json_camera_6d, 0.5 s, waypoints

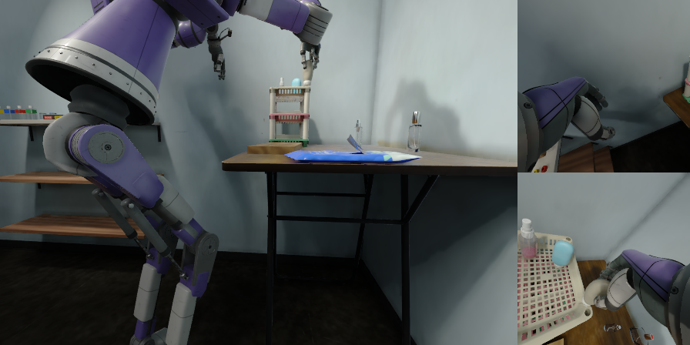R 217 -461 1017, -1 99 15, 77 -9 63, 26, tips 15 24 124, 24 65 126, 6 65 125, -10 43 55. L -194 -493 1185, 0 99 16, -2 16 -99, 43, tips 15 -18 124, 24 -75 125, 6 -76 125, -10 -40 66. Base. Camera 806, 0 -99 -16
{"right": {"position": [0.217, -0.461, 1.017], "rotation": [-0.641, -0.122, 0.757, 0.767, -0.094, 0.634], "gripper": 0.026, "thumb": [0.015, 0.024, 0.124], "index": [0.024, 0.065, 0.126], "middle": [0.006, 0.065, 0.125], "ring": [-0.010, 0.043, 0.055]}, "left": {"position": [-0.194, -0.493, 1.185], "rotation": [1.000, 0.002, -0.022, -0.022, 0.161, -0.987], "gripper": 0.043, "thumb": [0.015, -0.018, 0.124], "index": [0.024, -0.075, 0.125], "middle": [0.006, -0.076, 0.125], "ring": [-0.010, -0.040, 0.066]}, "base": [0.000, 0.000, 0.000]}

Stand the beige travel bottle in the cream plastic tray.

{"right": {"position": [0.149, -0.473, 1.095], "rotation": [-0.872, -0.076, 0.484, 0.490, -0.140, 0.860], "gripper": 0.012, "thumb": [0.016, 0.037, 0.122], "index": [0.023, 0.057, 0.124], "middle": [0.006, 0.061, 0.124], "ring": [-0.010, 0.042, 0.056]}, "left": {"position": [-0.194, -0.494, 1.185], "rotation": [1.000, -0.001, -0.022, -0.022, 0.162, -0.987], "gripper": 0.044, "thumb": [0.015, -0.017, 0.124], "index": [0.024, -0.075, 0.125], "middle": [0.006, -0.076, 0.125], "ring": [-0.010, -0.040, 0.066]}, "base": [-0.001, 0.000, 0.001]}
